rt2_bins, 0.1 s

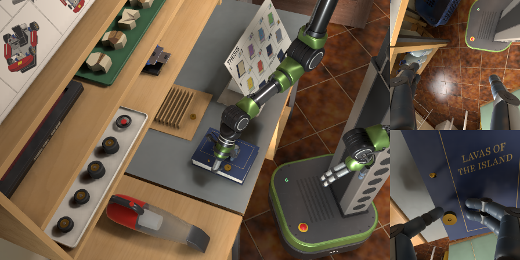R 514 36 52, -2 -2 -100, -76 -65 3, 36, tips 0 -28 129, 12 26 131, -12 26 131. L 137 223 118, 28 1 -96, -96 -3 -28, 126, tips 0 75 145, 12 -74 147, -12 -74 147. Base. Camera 670 798 1485, -4 -55 -84, -98 19 -8

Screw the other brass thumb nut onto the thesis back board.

0 129 126 135 126 127 133 182 128 128 128 128 128 128 128 128 128 128 128 128 128 128 128 0 128 128 128 128 128 128 128 128 128 128 128 128
